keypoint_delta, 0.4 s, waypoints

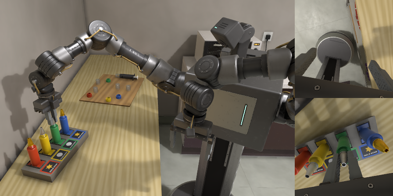R -407 589 829, 1 100 0, 40 0 92, 17. L 147 528 586, 0 100 0, -87 0 50, 110. Base. Camera 742, 1 49 87, 100 -1 0

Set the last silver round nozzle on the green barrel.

R500500500494500487505500513 L500500500 B500500500
